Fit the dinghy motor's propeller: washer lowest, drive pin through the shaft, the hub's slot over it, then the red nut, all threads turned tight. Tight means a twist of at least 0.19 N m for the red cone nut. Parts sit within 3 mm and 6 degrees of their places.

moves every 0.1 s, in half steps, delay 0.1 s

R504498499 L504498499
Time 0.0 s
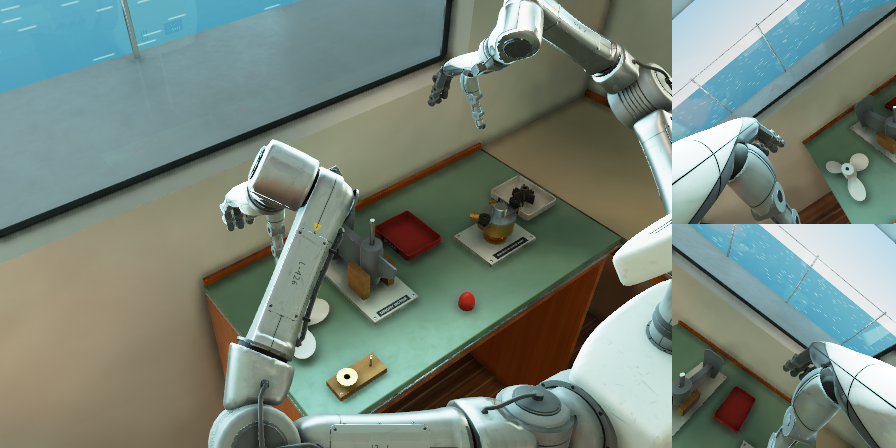C541 R561672537500600500441500581104t509490633i525612635m507613635r489613631e651662530 L469677450500600500559500419104t509510633i525388635m507387635r489387631e474676356

R502500499
R496504493494498505500
R487510480489498509500
R480516469481496513500e494520507
R471520456472496519500e495526509
R465522442460496524500e492538512
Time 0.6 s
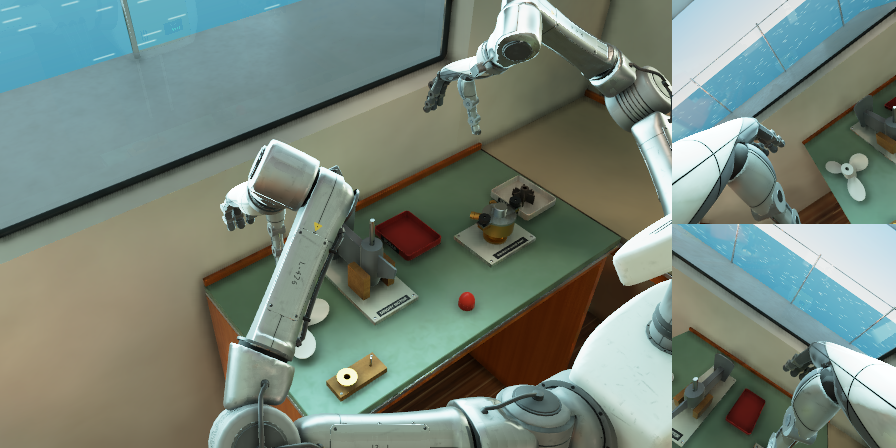C541 R557674533495600492440503580104t509490633i525612635m507613635r489613631e651664531 L469677450500600500559500419104t509510633i525388635m506387635r489387631e474676356

R461520428448496528500e492548514 L502498499
R460512417437496531500e495556515
R464500410424500532500e491568516
R469482406410504530500e495574515
R478462412398506528500e498582514
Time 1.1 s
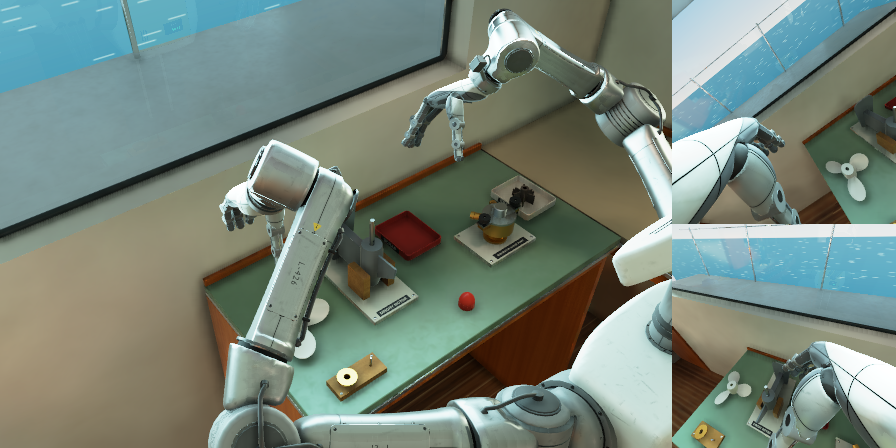C541 R545677511472579446434526571104t509490633i525612635m507613635r489613631e649677534 L469677450500600500559500419104t509510633i525388635m506387635r489387631e474676356

R490440428385508522500e500594513
R500420456370510516500e503600509
R510408493356510508500e507608504
R520404539346508499500e511612499
R526410583340506492500e514612494
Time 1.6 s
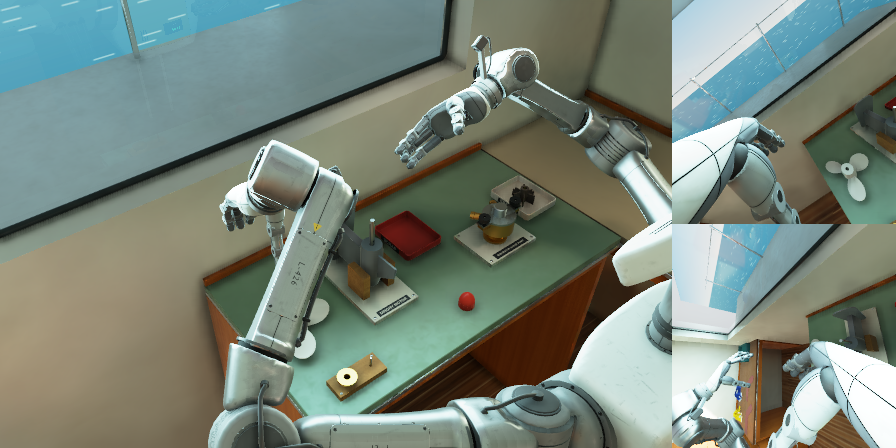C541 R541656495457485411431569522104t509490633i525612635m507613635r489613631e650700537 L469677450500600500559500419104t509510633i525388635m506387635r489387631e474676356

R528426617337500487500e522602490
R525442628340494484500e518582489
R516462617350490479500e517556491
R503486595359488475500e514534494
R489514574369486470500e516518496
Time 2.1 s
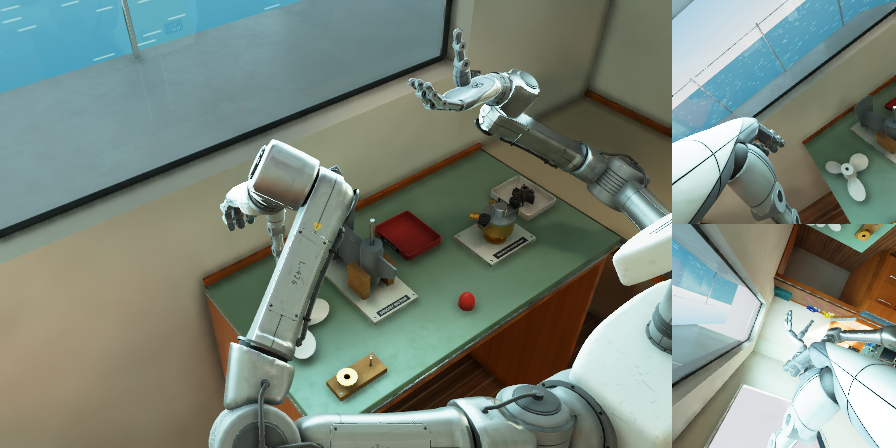C541 R546635526447416498441539429104t509490633i525612635m506613635r489613631e656720535 L469677450500600500559500419104t509510633i525388635m507387635r489387631e474676356

R477552556376486461500
R470586537380486454500
R473616515386486450500e515506498
R479638487392488443500e517508499
R488654463400490437500e515500500
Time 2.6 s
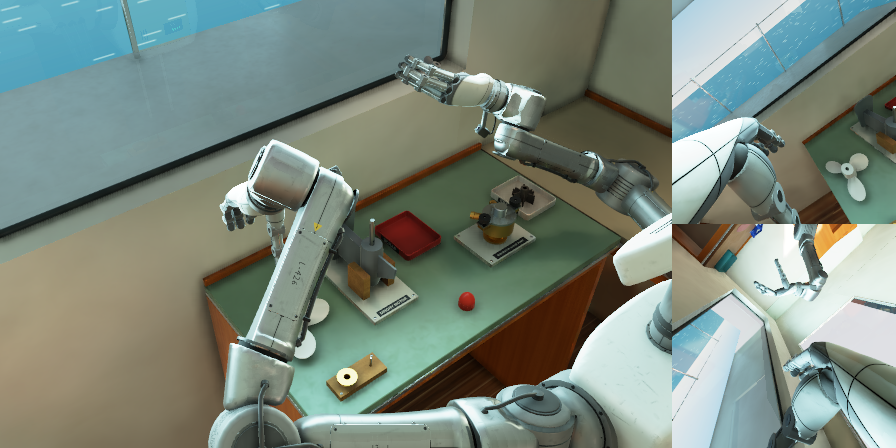C541 R539654542421480558451463421104t509490633i525612635m506613635r489613631e661723535 L469677450500600500559500419104t509510633i525388635m506387635r489387631e474676356

R502658442410494436500e516496501
R521656427420498433500e518494501
R540650420430498432500e516492501
R556638416441500433500e516494501
R566622417450502435500e512494501
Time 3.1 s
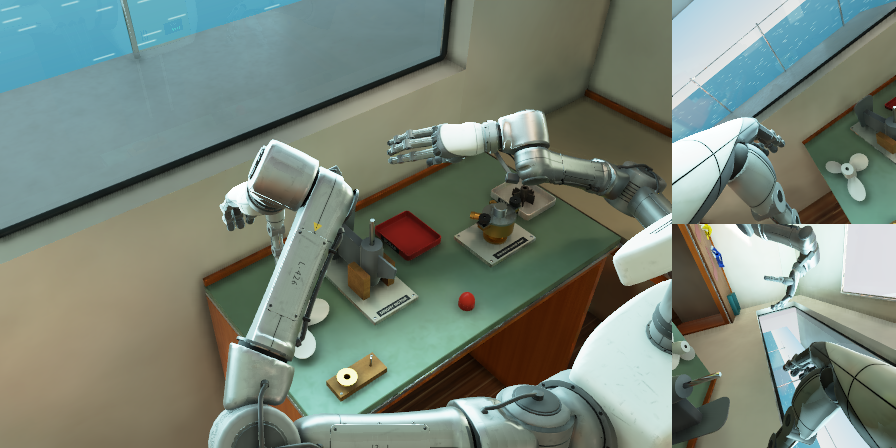C541 R541700526435567535425449458104t509490633i525612635m507613635r489613631e666724534 L469677450500600500559500419104t509510633i525388635m506387635r489387631e474676356

R572604425460502438500e508492502
R572586434468502445500e506494502
R569570443477502451500e502492501
R564554454483502458500e504496501
R554540464489502467500e500496500
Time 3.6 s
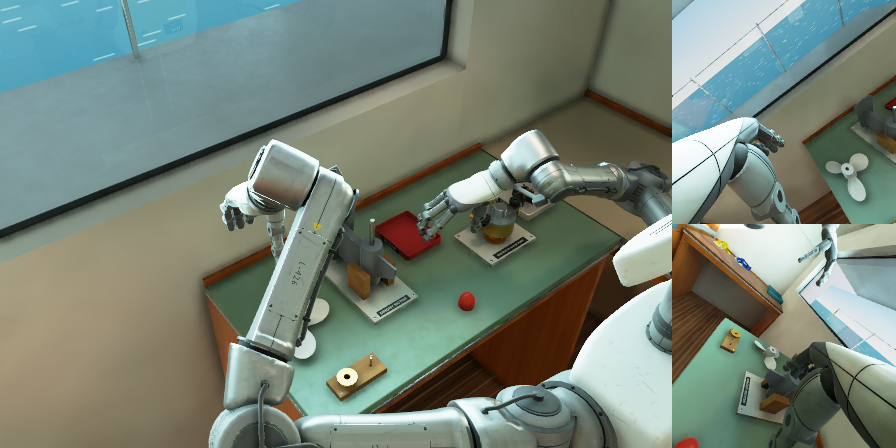C541 R561729505480598507405483473104t509490633i525612635m506613635r489613631e669723534 L469677450500600500559500419104t509510633i525388635m506387635r489387631e474676356

R541526474492502477500e500498500
R525514485496500484500e498496501
R512504493498500493500e498500499
hold
hold
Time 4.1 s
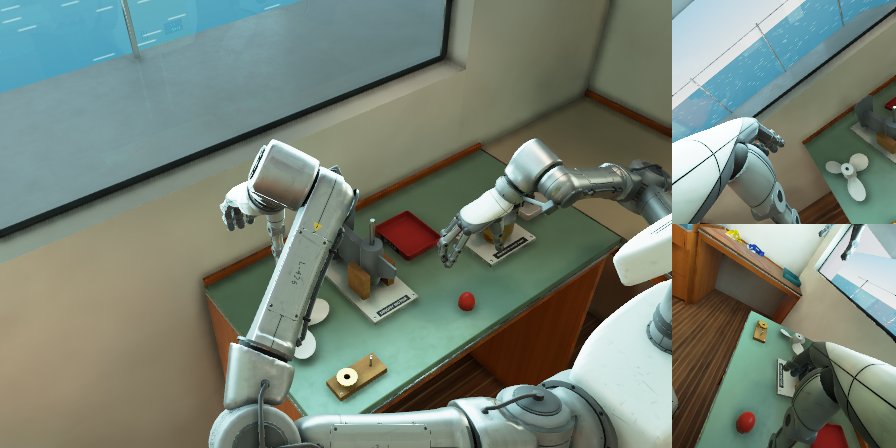C541 R571736499500600500403500475104t509490633i525612635m506613635r489613631e670723534 L469677450500600500559500419104t509510633i525388635m506387635r489387631e474676356

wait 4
R504496499
hold
R502498499
hold
hold
hold
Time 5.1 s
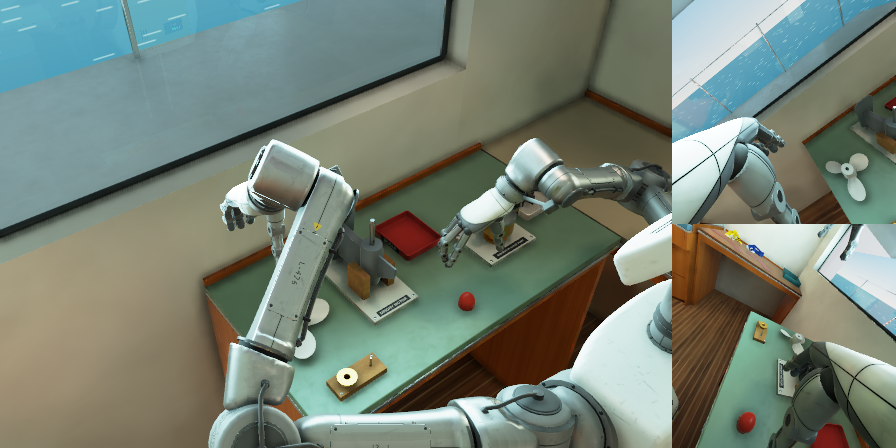C541 R571736499500600500403500475104t509490633i525612635m506613635r489613631e670723534 L469677450500600500559500419104t509510633i525388635m507387635r489387631e474676356

Rr499489501
Rr499455493
Ri501500500r500436468
Rr501445443
Rr502474449
hold
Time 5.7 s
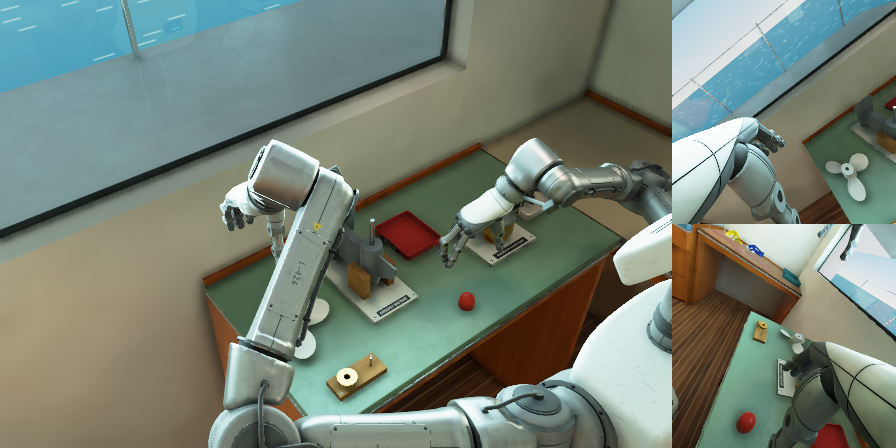C541 R571736499500600500403500475104t509490633i526612635m506613635r489544589e670723534 L469677450500600500559500419104t509510633i525388635m506387635r489387631e474676356

hold
R502500499t500502501i500499500r500500497 L504500499
R502510499t501506501i500496501m500496500 L509512498500502500500t501496501i500504501m500504500r500504500
R502524499t501509501i500493501m500493500 L515526498500506500500t501493501i500507501m500507500r500507500
R502544499t502510500i500490500m500490500 L524548497500516500500t502490500i500510500m500510500r500510500
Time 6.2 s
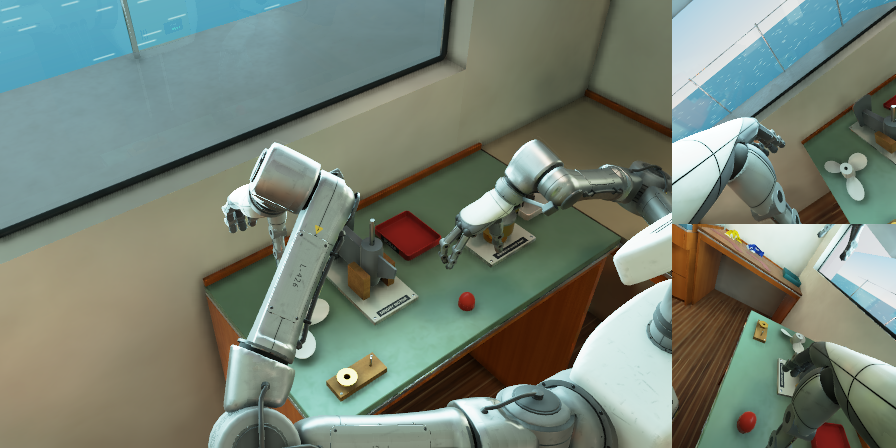C541 R571738499500600500403500475101t509493634i526610635m506611635r489543571e670723534 L470679450500600500558500418102t509508634i525390636m506389635r489389631e474676355

R502562499t501507500i500489500m500489500 L530564496500524500500t502490500i500510500m500511500r500511500
R504572499i500491499m500489500 L533574495500530500500t502490500i500510500m500511500r500511500
R504572499t500502499i500491500m500489500 L533574495500534500500t502490500i500510500m500511500r500511500
R502564499t501506500i500490500m500489500 L535576496500536500500t502490500i500510500m500511500r500511500
R502550499t501509500i500489500m500489500 L535576496501536498500t502490500i500510500m500506500r500505500
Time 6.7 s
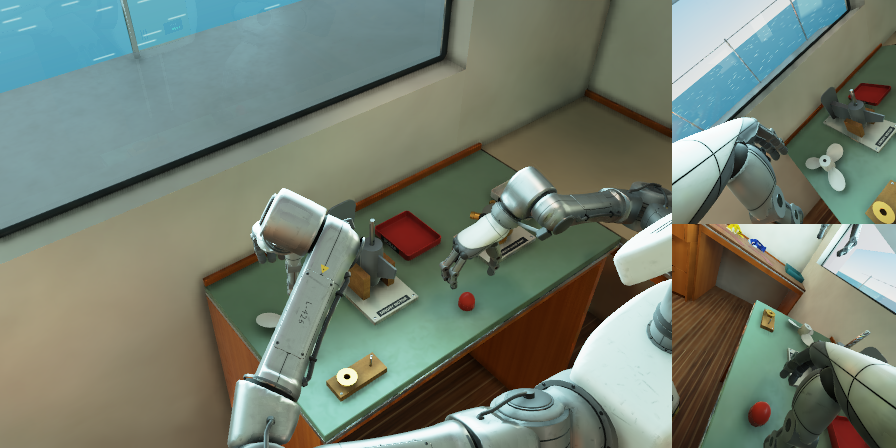C541 R572755499500600500403500475075t511502634i526594635m506594635r489543571e674734530 L478697449499600499535500406070t512492634i525407636m506406635r489406631e475681346

R502530499t502510500i500495500m500495500 L533576495501536498500t501496500i500503500m500505500r500505500
R502514499t502509500i500496500m500495500 L533574495501536498500t501497500i500503500m500504500r500504500
R502504499t501504500i500499500m501500500 L535574496500536500500t500493499i500504499
Rt500509499i500493499m500493499r500500499 L532574497502536501500t500501500i500501500m500501500r500501500
Rt500499500i500499500m500499500r500501500 L532576497501536498500t500497500i500502500m500502500r500501500
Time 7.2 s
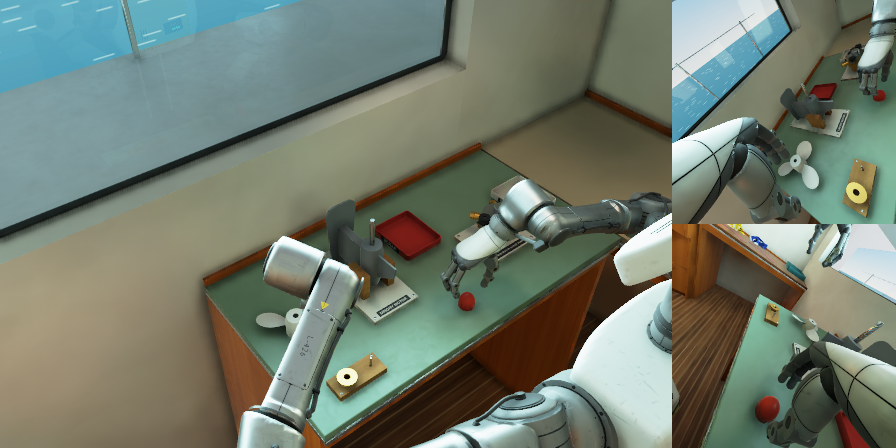C541 R572761499500600500403500475054t513515634i526585636m507585635r489543571e676739528 L486718448499600500502500400052t513482634i525415635m506414635r489414631e477686338

Rt500502500i500499500m500498500 L533576495501534498500t500502500i500499500m500501500
Rt500507500i500497500m500497500 L533576495500536500500m500501500
Rt502521497i499490499m500490498r500500497 L532574497500536500500t500501500m500499500
Rt500501500i500501500m500501500r500499500 L532576497500536500500e492538512
Ri500504500 L532576497500534500500e492544512
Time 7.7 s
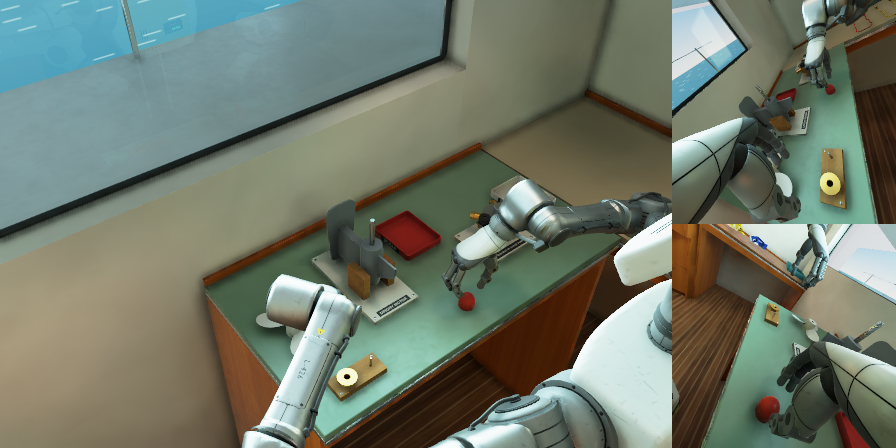C541 R572761499500600500403500475032t515529633i525577635m507577634r489544570e676739528 L494739448500600500469500405053t513484634i525414635m506415635r489414631e476694337

Rm500506501 L532574497500534500500e491548518
L530572496500532500500e493554517
L526564497500524500500e495546517
L520552497500516500500
L513532498
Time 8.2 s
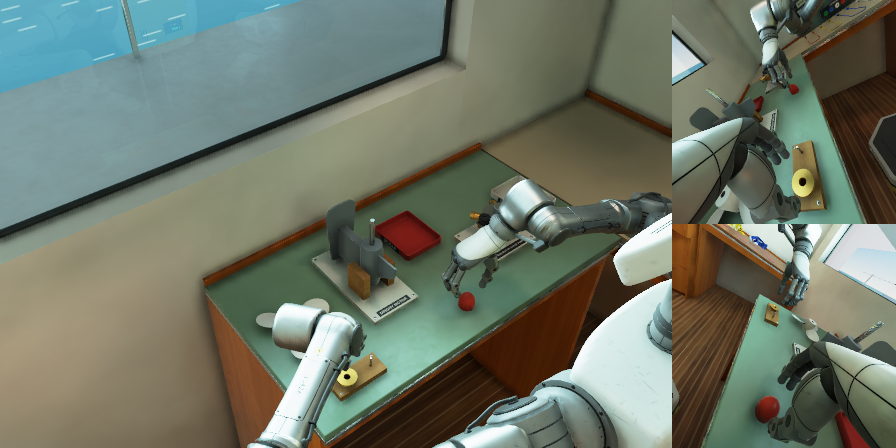C541 R572761499500600500403500475047t513519634i525583635m507582635r489543571e676739528 L502759447500600500444500417053t513484634i525414635m506414635r489414631e475706341

R502498501 L507514498
hold
L502500499
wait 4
L502496499
L504496499
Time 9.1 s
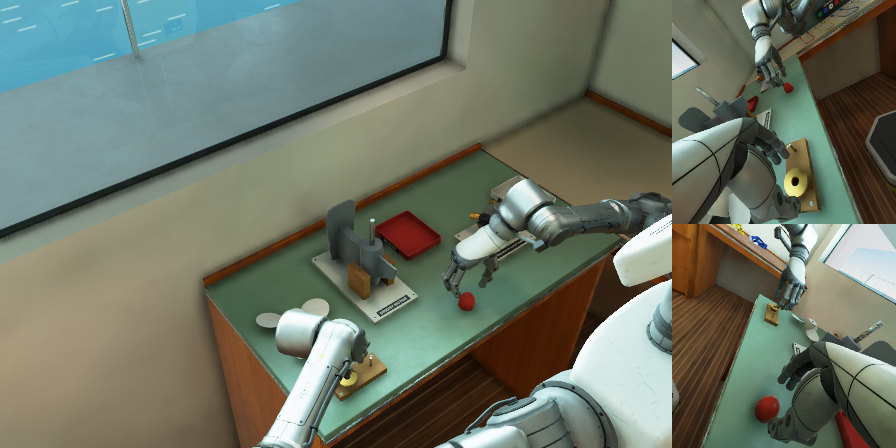C541 R572761499500600500403500475047t513519634i525583635m507582635r489543571e676739528 L503762447500600500442500418053t513484634i525414635m506414635r489414631e475709341

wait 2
L502498499
hold
R502502499 L502500499
R502508499 L501504498
R502518499 L501512498
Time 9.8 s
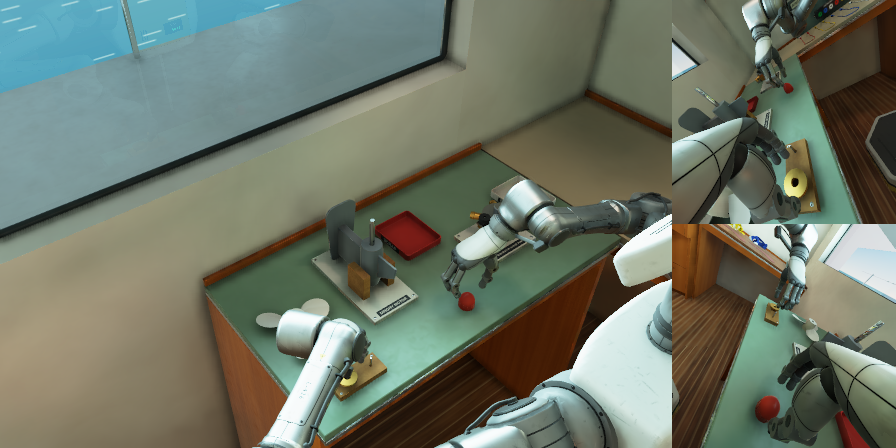C541 R572762499500600500403500475047t513519634i525583635m507582635r489543571e676740528 L503762447500600500442500418053t513484634i525414635m506414635r489414631e475709341

R502528499 L500518500500502500500
R502532501 L500520500
R502532501 L500520500
R502526499t501504500i500497500m500497500 L502518499t501497500i500503500m500504500r500503500
R503518497t501508500i500494500m500493500 L502512499t501493500i500507500m500507500r500507500
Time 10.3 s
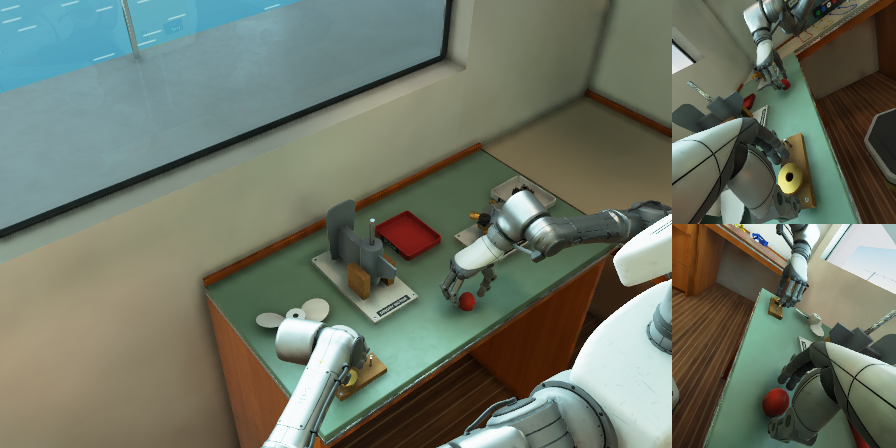C541 R572769499500600500403500475047t513519634i525583635m507582635r489543571e677744526 L502767447500600500442500419053t513484634i525414635m506414635r489414631e475712341

R502510499t502511500i500491500m500490500 L502506499t502490500i500510500m500510500r500510500
Rt502511500i500489500m500489500 Lt500498500i500501500m500501500r500505500
Rt500501500i500501500m500499500 Lt500493499i500503499m500502499r500505500
Rt500506499i500499500m500498499r500501499 Lt501488498i499506499m500503499r500503500
Rt501513496i499497499m500496498r500500497 Lt501483497i499510499m500506499
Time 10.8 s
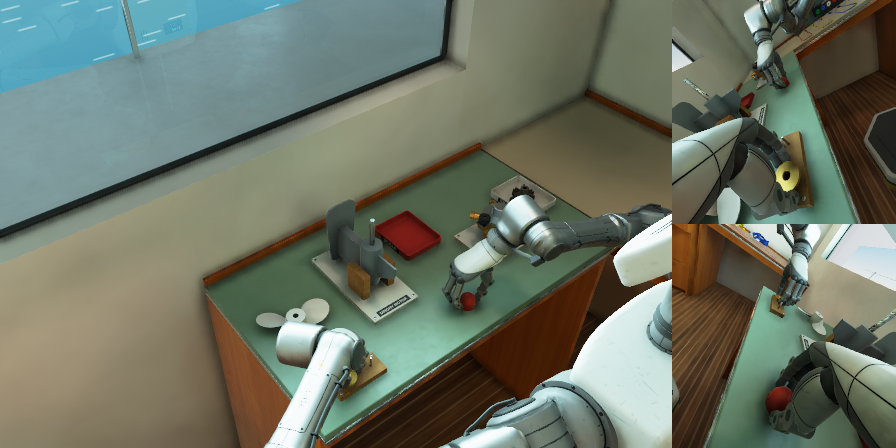C541 R572771499500600500403500475031t515527635i526575635m507574636r489543571e678745525 L503769447500600500442500419038t514475634i525421635m506421635r489424631e475713341

Rt501516495i499493498m500493497 Lt501486497i499509498
Rt501514496r500500497 Lt501485497i499511498m500506499r500502500
R499492502t501515496i499491498m500490497r500500497 L503492503t501485497r500503500
R497480510500498500500t501515496r500500497 L505478510500498500500t501485496
R494464527500496500500t500510498i499494499m500493498r500501497 L508460521500494500500t501484496
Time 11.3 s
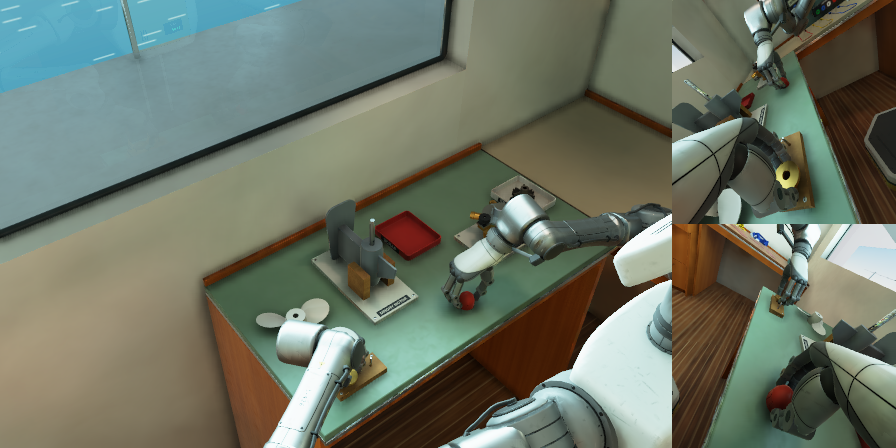C541 R571770499500600500403500475028t515530633i526574635m507574635r489543567e678745525 L503768447500600500442500419035t515474634i525423635m506423635r489428631e475713341

R488452549500494500500t500510498r500501497 L511442534500490500500t501484496
R480450567500492500500t500510498r500501497 L511432547499482502500t501485497
R476460581500490500500t500512497r500501497 L513430554500474500500t500485497
R476472581500490500500t501514497m500493498 L515434556500468500500t500485497
R480486569500492500500t501516496i499493499m500492498r500501498 L517436557502466501500t500485496
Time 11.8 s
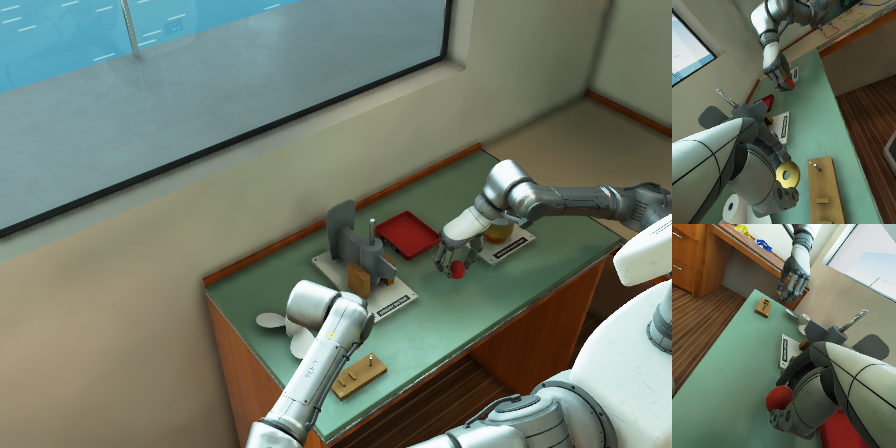C541 R566760516500600500405500468029t515529634i525574635m507574635r489545562e674734531 L505752459500600499456500410035t515474634i525423635m506423635r489429631e472711351

R486496548t501516495m500491497r500501499 L517438557502466501500t500484496
R495502526t501516496i499492498r500501499 L517438557502466501500t500484496
R499502510502500501500t500516496 L517440557500466500500t500485496
R501502502t500515496m499491497 L516442559500466500500t500485496
Rt500513497i499494499m499492498 L517442561502464501500t500485496
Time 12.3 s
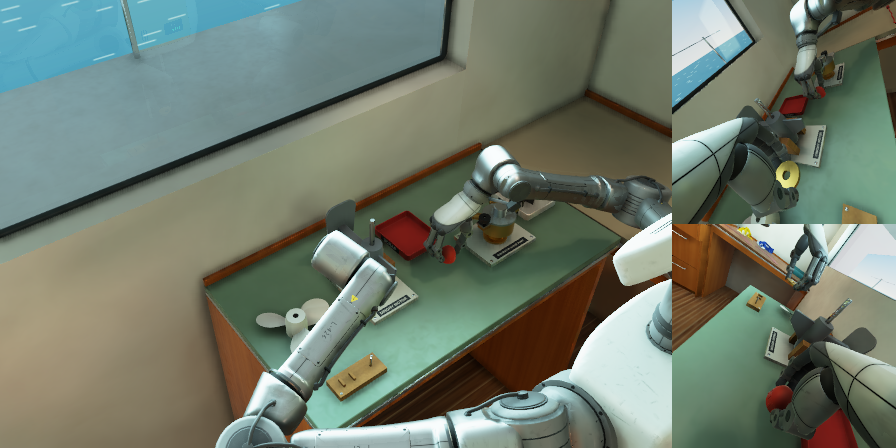C541 R564760525501600500406501465028t515529634i526574635m507573635r489546560e670731532 L509736475500600499487499401035t515474634i525423635m506423635r489429631e470710370

Rt500511497i500496499m500494498 L517444561502464501500t500485496
Rt500511497m500494498 L517446563502466501500t500485496
Rt500511498 L517448563501466502500t500485496
Rt500511498 L518452566499466502500t500485496
Rt500511498 L520454568500466500500t500485496
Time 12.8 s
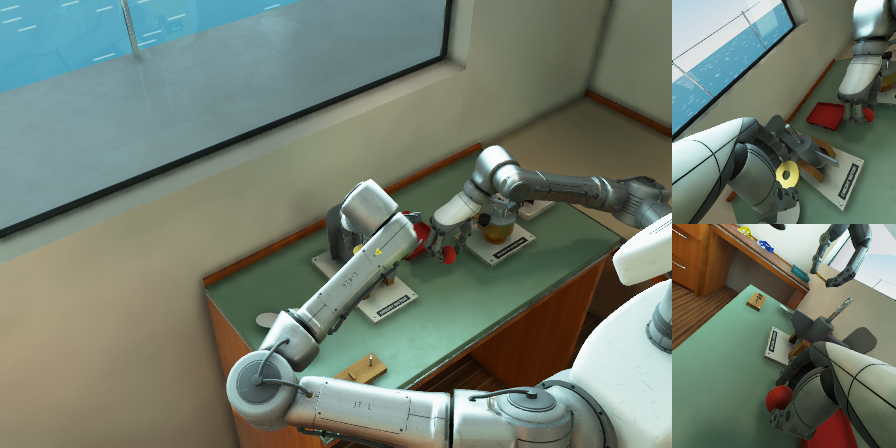C541 R564760525501600500406501465028t515529634i526574635m507573635r489546560e671731532 L513722492500600500520500402035t515474634i525423635m506423635r489429631e472705395

Rt500511497 L520462568502468501500t500485497
Rt500511497 L518474568501468502500t500485497
Rt500511497 L514492558501474502500t500485497
Rt500511497 L512508545502482501500t500484496
Rt500511497 L507516527502488501500t500484496
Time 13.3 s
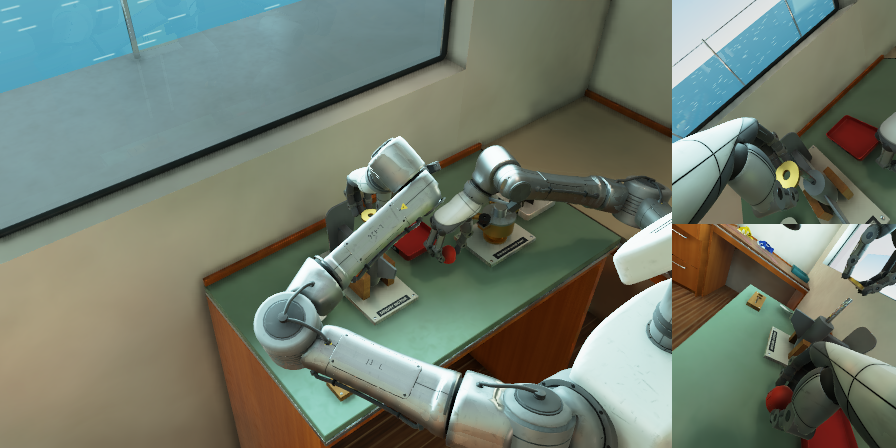C541 R564760526501600500406501465028t515529634i526574635m507573635r489546560e671731532 L517716510500600500546500411035t515474634i525423635m506423635r489429631e481698418

Rt500511497 L502512513t500485496
Rt500511498 L501506502t500485496
Rt500511498 L502502499t500485496
Rt500511498 Lt500485496
Rt500511497 Lt500485496
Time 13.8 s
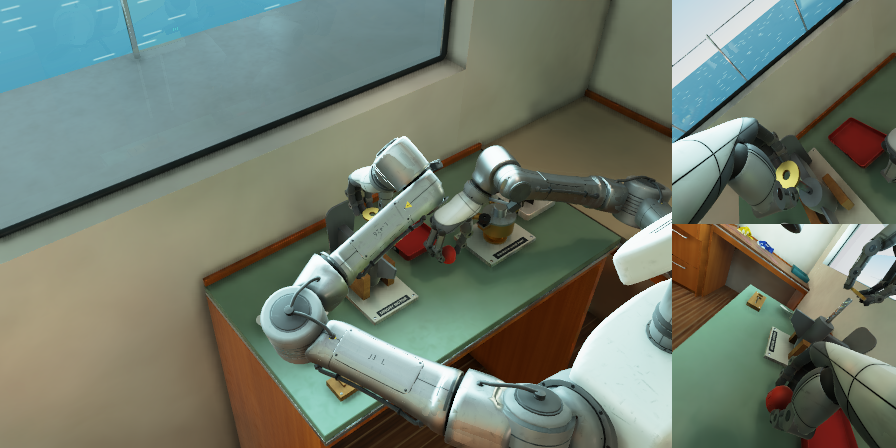C541 R564760525501600500406501465028t515529634i526574635m507573635r489546560e671731532 L518718514500600500549500413035t515474634i525423635m506423635r489429631e483699422

Rt500511497 Lt500485496
Rt500511497 Lt499485496
Rt500511497 Lt499485496
R499498498t500511497 L497498495t499485496
Rt500511497 Lt499485497
R499496496t500511498 Lt499485497
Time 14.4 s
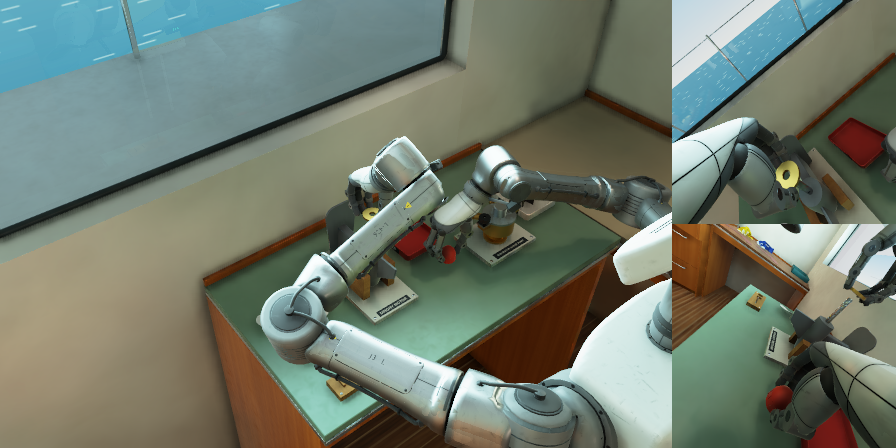C541 R564760525501600500406500465028t515529634i526574635m507573635r489546560e670731532 L518718514500600500549500413035t515474634i525423635m506423635r489429631e483700422

Rt500511498 Lt499485497
R501498498t499511498 Lt499485496
Rt500511497 Lt499484496
Rt500511497 L501502496t499484496
Rt500511497 L503506497t499485496
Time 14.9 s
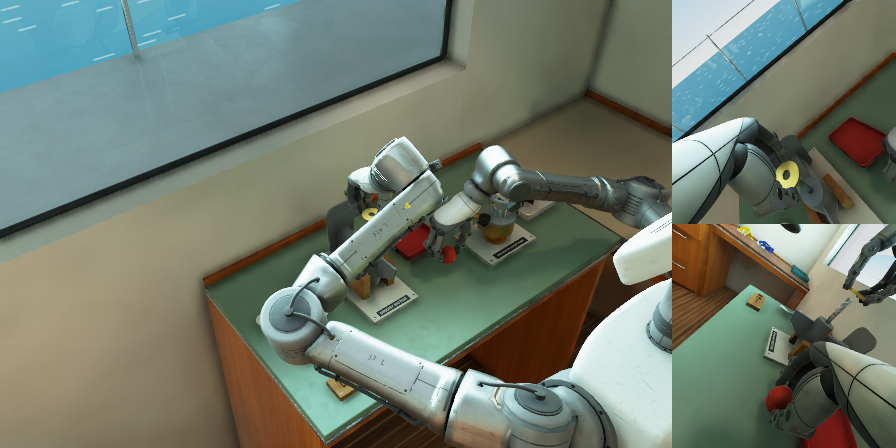C541 R563760525501600500406501465028t515529634i526574635m507573635r489546560e670731532 L518718513500600500549500413035t515474634i525423635m506423635r489429631e483700421

Rt499511497 L502512499t499485496
Rt499511497i499495499 L502518499t499485496
Rt499511497 L501528496t499485496
Rt499511497 L501536496t499485496
Rt499511497 L501546498t499485496
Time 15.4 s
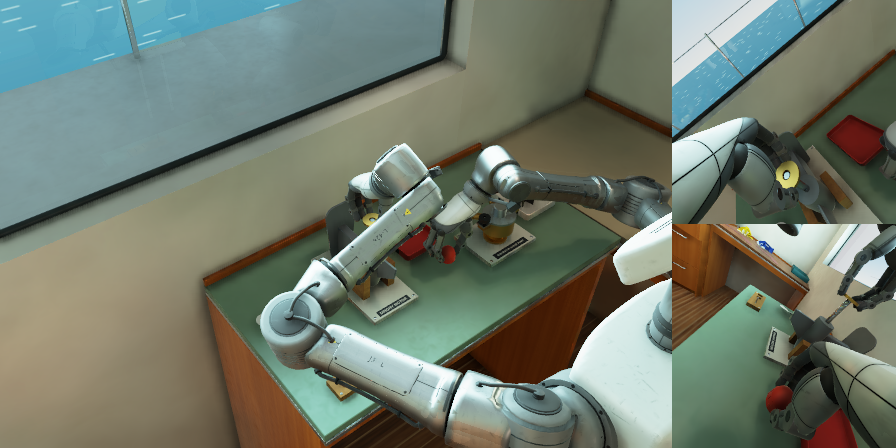C541 R563760525501600500406501465028t515529634i526574635m507573635r489546560e670731532 L518723513500600500549500413035t515474634i525423635m506423635r489429631e483703421

Rt499511498 L501550498t499485496
Rt499511498 L499548498t499485496
Rt499511498 L499540496t499485497
Rt499511497i499496499 L501528496t499485496
Rt499511497 L501514498t499485496
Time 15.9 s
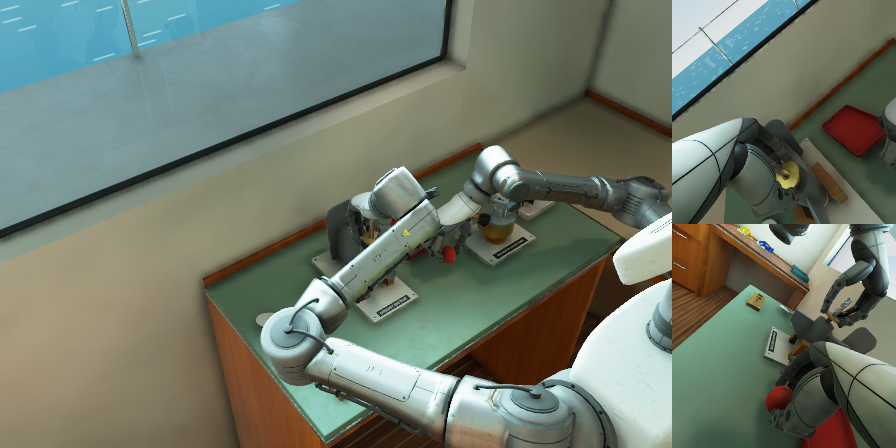C541 R563760525501600500406501465028t515529634i526574635m507573635r489546560e670731532 L518736513500600500549500413035t515474634i525423635m506423635r489429631e482711419

Rt499511497 Lt499485496e500498500
Rt499511497 Lt499484497
Rt499511497 Lt499484497
Rt499511497 Lt499484497
Rt499511497 L501498498500500500500t499484496
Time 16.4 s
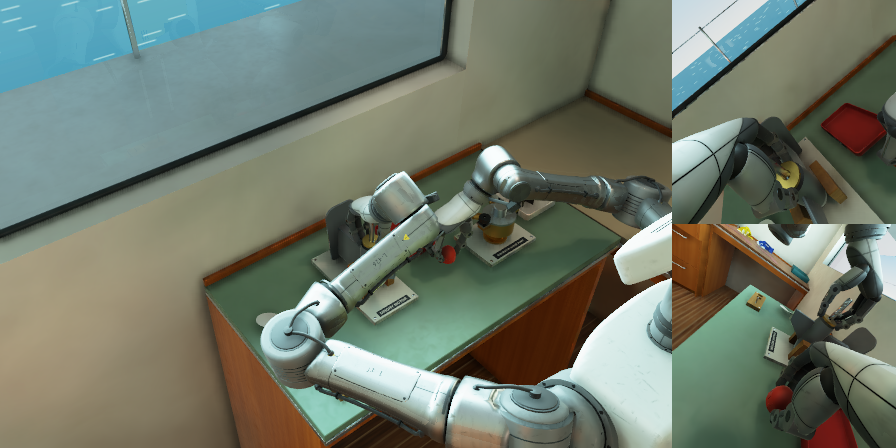C541 R563760525501600500406501465028t515529634i526574635m506573635r489546560e670731532 L518737513499600501549501413035t515474634i525423635m506424635r489429631e482711419

Rt499511497 Lt499484496
Rt499511497 Lt499484496
Rt499511498 Lt498484496
Rt499511498 Lt499486497i500508498m500504499
Rt499511498 Lt499494499i500503500m500502500
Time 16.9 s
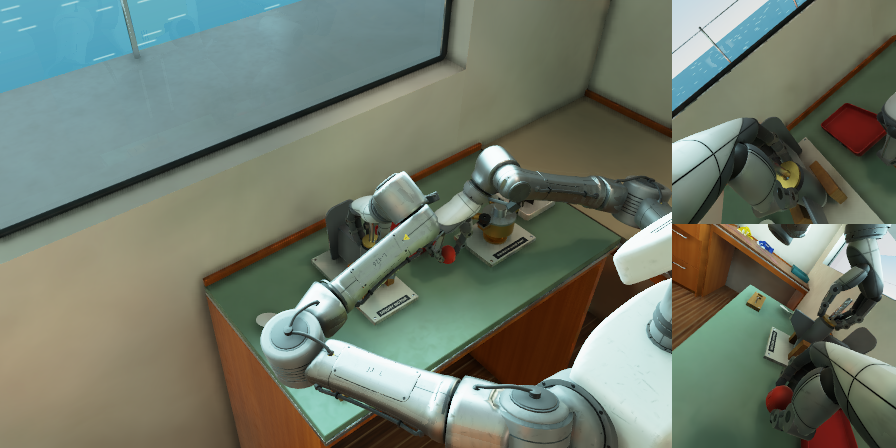C541 R563760525501600500406501465028t515529634i526574635m506573635r489546560e670731532 L518737513499600501549501413035t515474634i525423635m506424635r489429631e482711419

Rt499511497 Lt500501500i499500500m500499500
Rt499511497 Li499499500r500499500
Rt499511497 Li500499500m500499500r500498500
Rt499511497 Lt500501500i500499500m500499500
Rt499511497 Lt500502500i500498500m500498500r500497500
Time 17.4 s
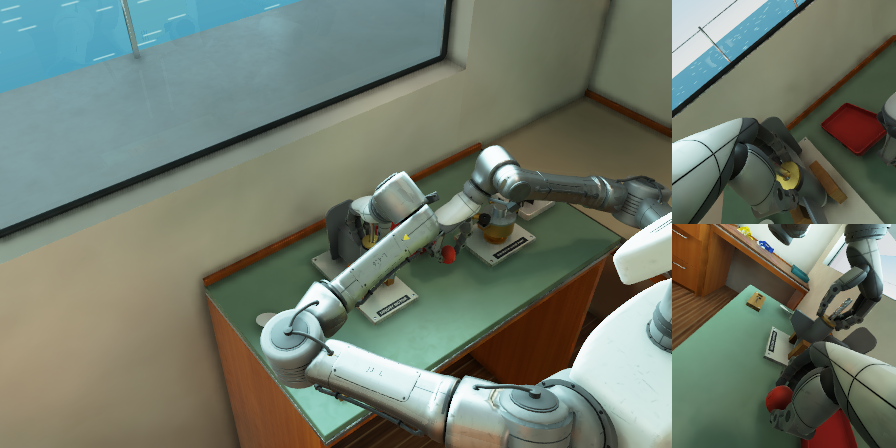C541 R563760525501600500406501465028t515529634i526574635m506573635r489546560e670731532 L518738514499600500549501413038t514476634i525422636m506422635r489428631e482711419

Rt498511497 Lt499504500i500496500m500496500r500496500
Rt498511497 Li500497500m500497500r500494500
Rt498511497 Lr500493500
Rt498511497 Li500501500r500495500
Rt498511497 L501496496t500503500i500498500m500497500r500494500
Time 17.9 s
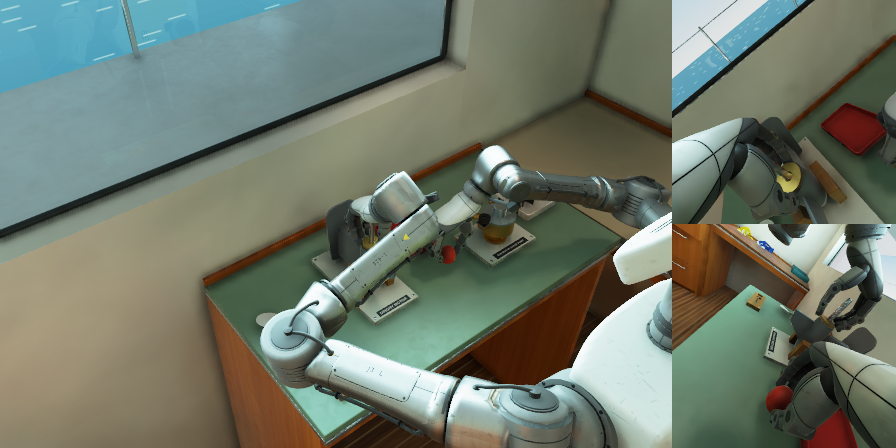C541 R563760525501600500406501465028t515529634i526574635m506573635r489546560e670731532 L518737514499600501549501413045t514480634i525418636m506419635r489421631e482711419

Rt498511497 L501490496498500499500t499505500i500495500m500495500r500494500
Rt498511497 L501470496
Rt498511497 L501448498
Rt498511497 L501428498
Rt498511497 L501416498
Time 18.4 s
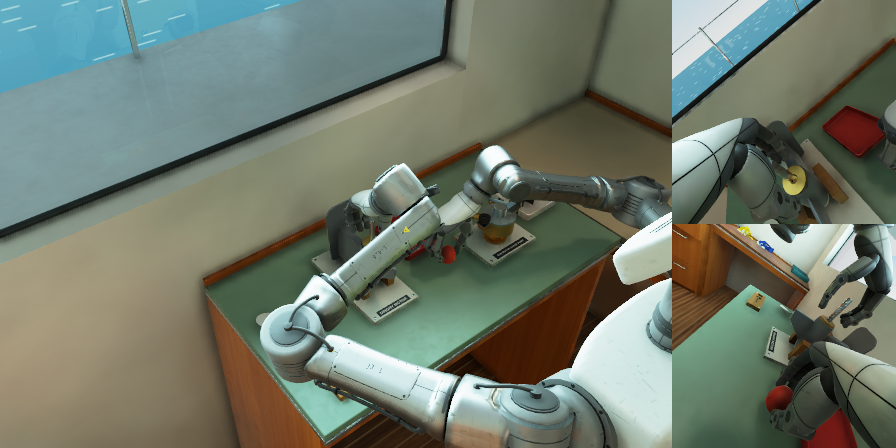C541 R563760525501600500406501465028t515529634i526574635m506573635r489546560e670731532 L518732513500600500549500413055t513484634i525414636m506414635r489413631e483707420

Rt498511498m500493497 L501428496
Rt498511498 L501448496
Rt498511498 L501472498
Rt498512497m500494498
Rt498512497 L501498498
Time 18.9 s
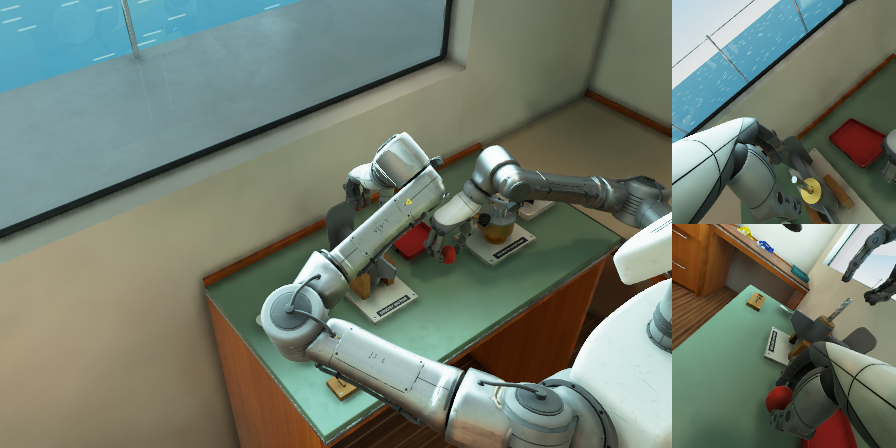C541 R563760525501600500406501465029t515528634i526574635m507573635r489546560e670731532 L518716513500600500549500413055t513485634i525413636m506414635r489413631e483698422

Rt498512497
Rt498512497i499495499m500493498
Rt498512497 Lt500502500i500497500m500503499
Rt498512497 Lt498509501i497490501m499518490r499510498
Rt498512497 Lt497517501i494482501m499531473r499530482
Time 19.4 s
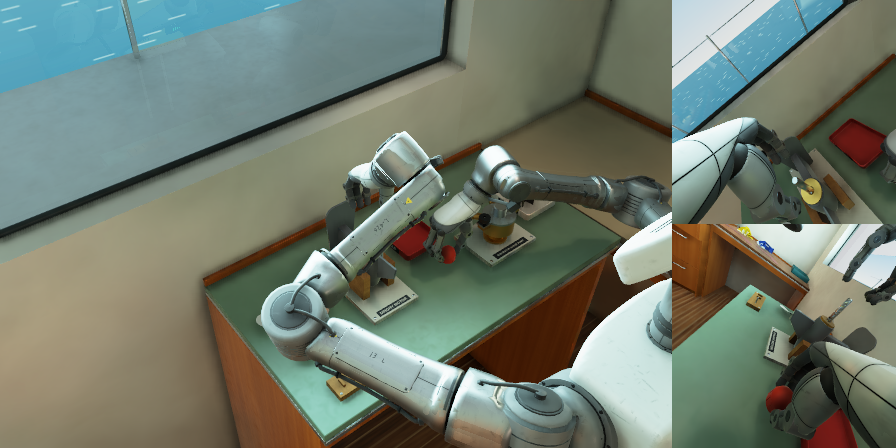C541 R563760525501600500406501465028t515529634i525574635m507573635r489546560e670731532 L518716513500600500549500413055t513485634i525413636m506414635r489413631e483698422

Rt498513497 Lt497521499i494482500m500533455r500543456
Rt498513497 Lt497517497i494485497m501522461r501532449
Rt498512497 Lt499509498m501509477r501513463
Rt498512497 Lm501503492r501502484
Rt497512497 Lm500500494r501500493
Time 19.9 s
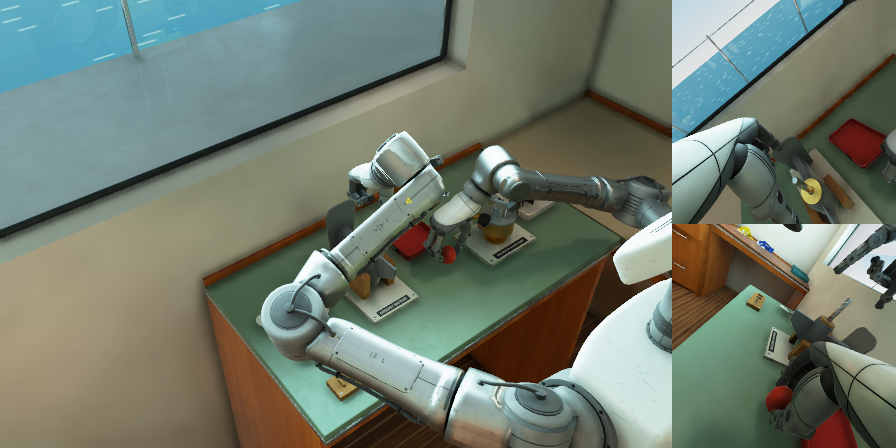C541 R563760525501600500406501465028t515529634i525574635m507573635r489546560e670731532 L518716513500600500549500413071t509509633i517391635m506453587r489457579e483698422

Rt497512497 Lt500498501i500499500m500499495r500499495
Rt497512497 L500498487499500502500t501495500i500503500
Rt497512497 L500496473496498505500t501492500i500507500
Rt497512497 L500502456490494512500t502490500i500510500e495480490
Rt497512497 L502512442484492518500i500510500e492452483
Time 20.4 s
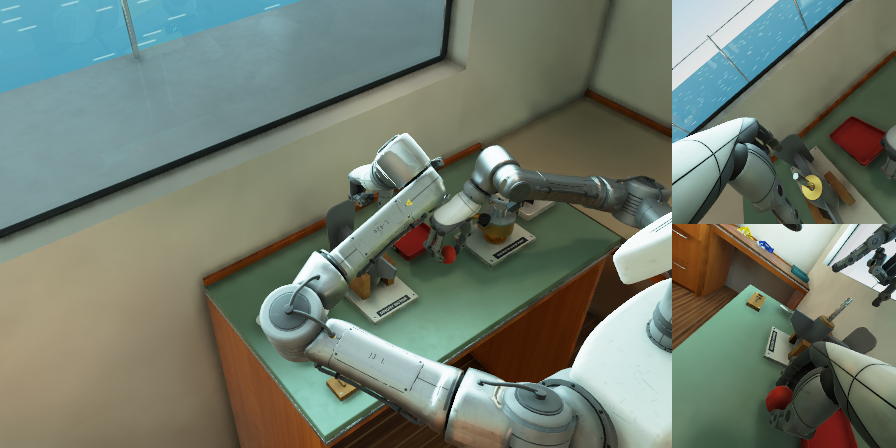C541 R563760525501600500406501465028t515529634i525574635m507573635r489546560e670731532 L518716511498600498550500413066t509506634i516395636m506453580r489456571e483698421

Rt497512497 L502524436479490523500t501495499i500510497e493438481
Rt497512497 L502534436476490524500t501494500i500510494e503432490
Rt497512497 L502542438476488526500t502491497i500510491e509436498
Rt497512497 L499544439476488526500t502489493i500510491e517438507
Rt497512497 L500546442476488526500t503489490i501510494e522446517
